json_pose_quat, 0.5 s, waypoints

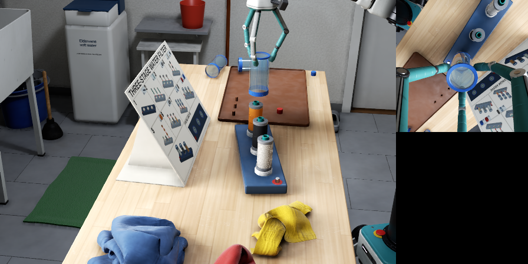R 581 -20 1099, -1 0 -100, 100 -9 -1, 50, tips 0 -31 199, 27 16 199, -27 16 199. Base. Camera 1021 1438 1642, -16 -88 -46, -98 18 0
{"arm": {"position": [0.581, -0.020, 1.099], "rotation": [0.003, -0.739, -0.674, 0.002], "gripper": 0.050, "thumb": [0.000, -0.031, 0.199], "index": [0.027, 0.016, 0.199], "middle": [-0.027, 0.016, 0.199]}, "base": [0.000, 0.000, 0.000]}

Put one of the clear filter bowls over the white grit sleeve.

{"arm": {"position": [0.607, 0.143, 1.121], "rotation": [0.001, -0.518, -0.855, -0.001], "gripper": 0.035, "thumb": [0.000, -0.019, 0.196], "index": [0.009, 0.005, 0.194], "middle": [-0.010, 0.006, 0.194]}}
